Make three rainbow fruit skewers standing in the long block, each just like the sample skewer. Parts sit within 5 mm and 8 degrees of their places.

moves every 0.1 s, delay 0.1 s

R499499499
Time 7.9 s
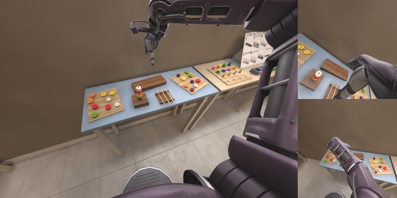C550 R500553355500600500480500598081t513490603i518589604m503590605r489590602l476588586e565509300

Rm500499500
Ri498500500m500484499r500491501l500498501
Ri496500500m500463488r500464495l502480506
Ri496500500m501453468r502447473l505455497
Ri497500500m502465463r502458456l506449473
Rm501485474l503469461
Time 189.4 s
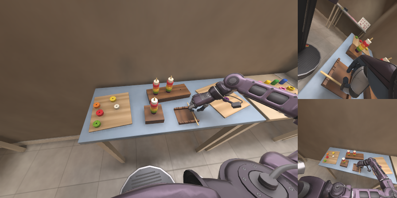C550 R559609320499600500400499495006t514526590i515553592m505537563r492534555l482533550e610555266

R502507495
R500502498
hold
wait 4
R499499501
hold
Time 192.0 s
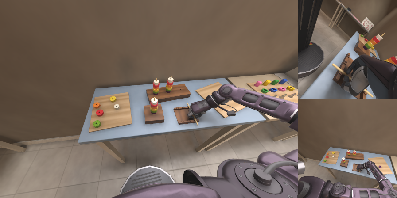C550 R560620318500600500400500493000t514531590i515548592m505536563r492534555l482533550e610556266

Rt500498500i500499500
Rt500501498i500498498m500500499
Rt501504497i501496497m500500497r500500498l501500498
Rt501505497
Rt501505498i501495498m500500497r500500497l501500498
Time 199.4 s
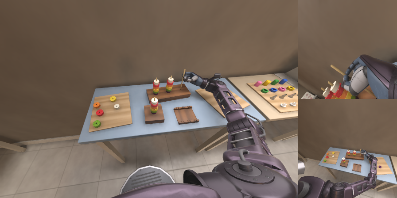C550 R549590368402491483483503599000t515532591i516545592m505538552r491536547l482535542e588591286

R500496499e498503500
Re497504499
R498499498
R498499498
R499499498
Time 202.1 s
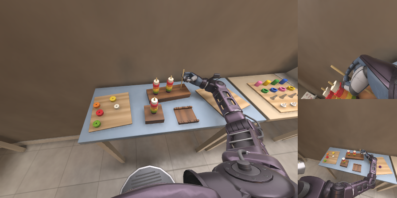C550 R548590368402491483483504598000t515532591i516545592m505538552r491536547l482535542e587593286

hold
hold
R501501498
R504504498501500501500
R505505498
R503506499501500501500
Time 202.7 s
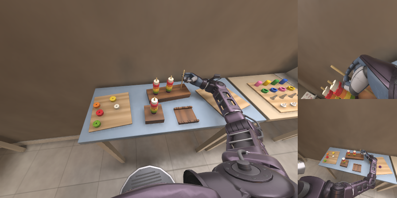C550 R549591368402491483483503598000t515532591i516545592m505538552r491536547l482535542e587593286

R502507499501500501500
R502508499501500502500
R501507499
R500506499501500501500
R499504499
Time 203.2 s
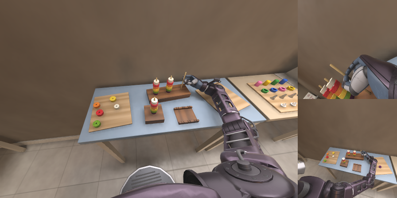C550 R550595367402488483483501599000t514532591i516545592m505538552r491536547l482535542e585595286

R499502499
hold
hold
hold
R499501499
R499502499
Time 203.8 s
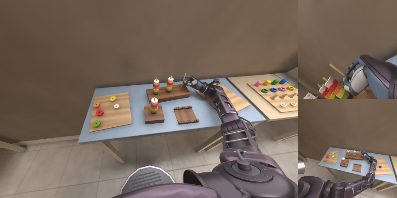C550 R550596367402488483483500599000t514532591i516545592m505538552r491536547l482535542e584595287

R499503499
R499502499
R499501499
hold
hold
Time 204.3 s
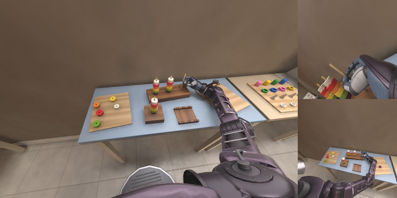C550 R550598367402488483483500599000t514532591i516545592m505538552r491536547l482535542e583596287

Rt500502499i501497498
Rt501500500i500499500
Rt500498500i500502500
Rt500496500i499505500
Rt499490501i498511500m500499502r500500501l500500501
Rt500493500i499509499m500499506r500498505l500499502
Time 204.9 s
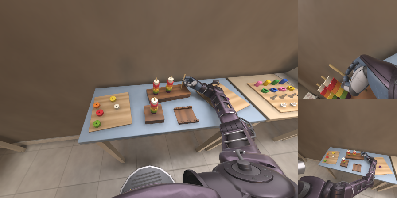C550 R550598367402488483483500599000t515530591i516547592m505538552r491536547l482535542e583596287

Rt500496499m500498506r500499504l500498505
Rm500499506r500498504l500499503
R501498500m500500504r500499504
R506497501m500501503r500500504l501500501
R513496501
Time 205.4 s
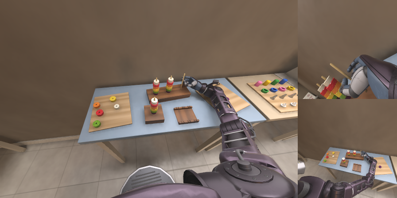C550 R551598368402488483483500599010t514523590i514556591m505536560r492533552l481533546e583596287

R519494502l500500501
R520494503m500500501r500500501l500500501
R514495502l500500501
R507497500l500500501
R502498499l500500501
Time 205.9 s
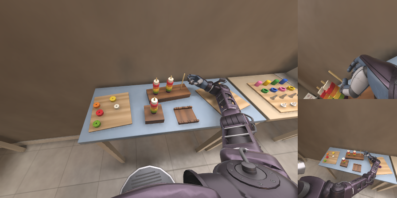C550 R559595369402488483483500599011t514523590i515556591m505536562r492534555l482533548e583591292

Rl500500501
hold
Rl501500501
Rt500500501i500501502
Rt500494507i500508509m499501510
Rt500483514i501520514m499508527
Rt500475512i504525510m499532539
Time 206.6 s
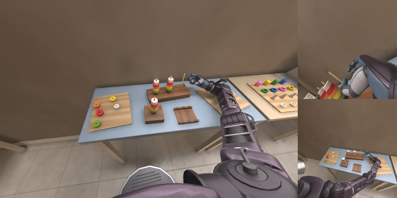C550 R560595369402488483483500599013t514522593i514559595m505536565r492534556l482533550e583590292

Rt500474505i504522503m501550531
Rt498484500i503511500m501538515
Rt498491499i503506499m501524502
Rm500510499
hold
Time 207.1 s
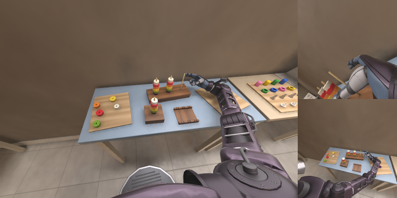C550 R560595369402488483483500599081t513491604i519588605m505584606r492534556l482533550e583590292

hold
Rt500512501i500488501m500488500
Rt500516501m500488500
Rt500514501i500489500m500488500
Rt500512500i500490500m500488500
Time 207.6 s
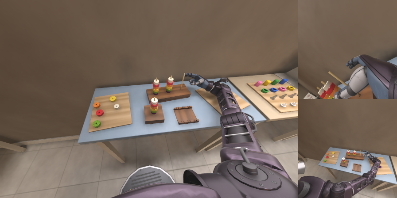C550 R560595369402488483483500599067t513500605i520578606m505580605r492534556l482533550e583590292

Rt500513500i500489500m500488500
Rt500507500i500489500m500488500
Rt500504500i500496500m500495500
Rt500503500i500496500m500496500
Rt500503499i500497499m500498499r500500499
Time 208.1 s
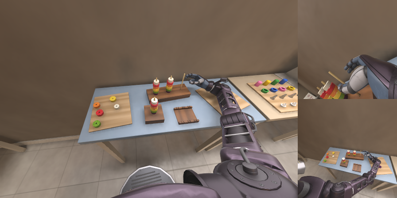C550 R560595369402488483483500599037t513514605i520564606m505564605r492534556l482533550e583590292

Rt500502500i500497500m500498500r500500499
Rt500503499i500497499m500497499
Rt500499500i499500500m500501500r500500501
Rt500499500i500501500m500501500
Rt500499500
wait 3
R498498500499500497500
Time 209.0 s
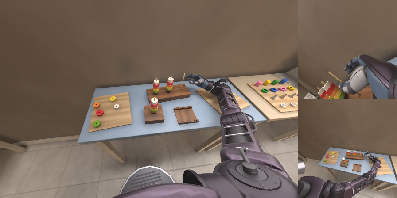C550 R560595369402488483483500599033t513517604i520562605m505562605r492534556l482533550e583590292

R497496503498499492500
R498494505496499487500
R500493507495500482500e512479502
R503494507494502477500r500500499e517474500
R509495507493504473500e518471498
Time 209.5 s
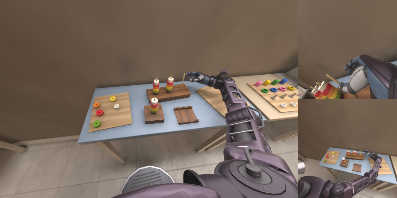C550 R560594372402508483483511598033t513517604i520562605m505562605r492534556l482533550e586585293

R516497506493507470500e520469496
R526499505494510468500e521467492
R537501501495513467500e522468487
R546502496496515468500e522469481
R552503491498517469500e523471476
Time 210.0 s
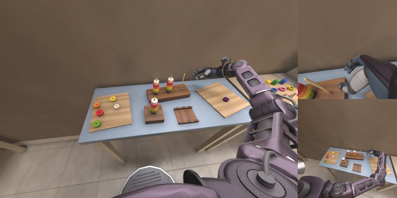C550 R574596375419559494511525596032t513517604i520562605m505562605r492534555l482533550e596569289

R556505485500517472500e523472472
R557507479501516475500e521477468
R556510474501515479500e519484466
R549513470502513483500e516490466
R542516468502511486500
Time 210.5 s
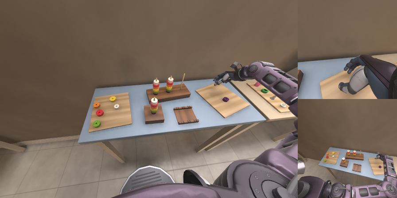C550 R605600366455588513548512587032t513517604i520562605m505562605r492534555l482533550e607556274

R532517468502509490500
R523517470502507494500
R516516474502505496500
R510515479501503498500
R504511485501502499500
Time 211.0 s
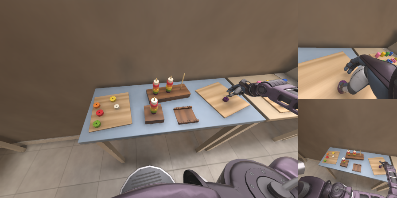C550 R619609352469593522560501580032t513517604i520562605m505562605r492534555l482533550e612552258

R501506491
hold
hold
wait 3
R498499501
hold
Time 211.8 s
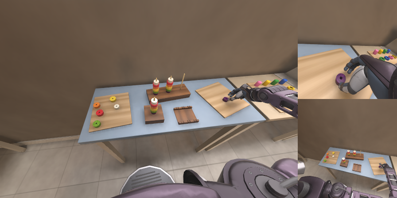C550 R621612347470593523561500579032t513517604i520562605m505562605r492534555l482533550e613551254

hold
hold
R496506501
R494511502
R494512502
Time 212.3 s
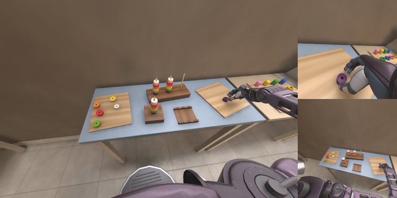C550 R620614348470593523561500579032t513517604i520562605m505562605r492534555l482533550e613551255

R496510502499501500500
R497506501
hold
hold
hold
Rt500504500i500495500m500496500
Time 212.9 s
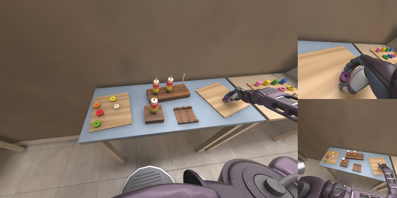C550 R619617349470593523562501579032t513517604i520562605m505562605r492534555l482533550e612552257

hold
Ri500495500m500496500
Rt500503500i500495500m500496500
Rt500498500i500495500m500495500
Rt500501500i500499500m501500500
Rt500506499i499499499m500499499r500500499l500500499
